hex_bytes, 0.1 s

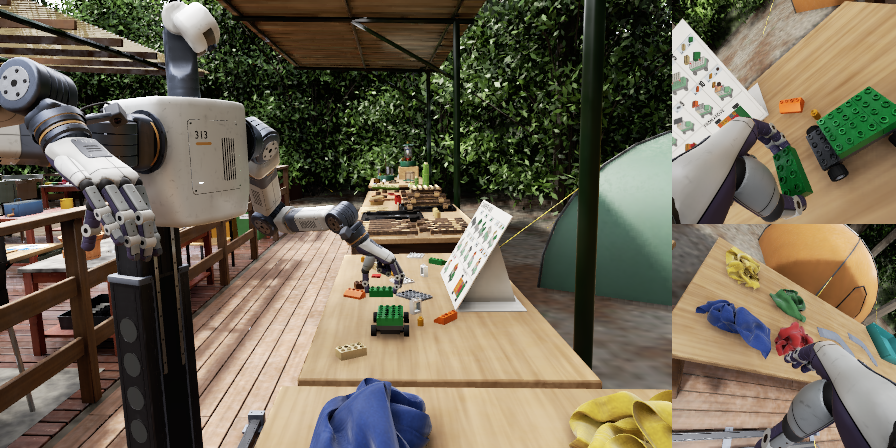R -278 112 632, 0 100 0, 88 0 -48, 96, tips 15 -12 123, 21 106 124, 4 106 125, -13 107 122, -28 104 102. L 110 388 1354, 0 100 0, -99 0 11, 58, tips 15 -9 125, 24 -82 125, 7 -82 125, -10 -43 56, -22 -41 51. Base. Camera 468, -1 15 99, 100 4 0

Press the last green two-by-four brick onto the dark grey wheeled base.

80080080080080080000080080080080080080080080080080080080080080080086B7C281E8008008008B3800800800800800800800800800800800800800800800800800800
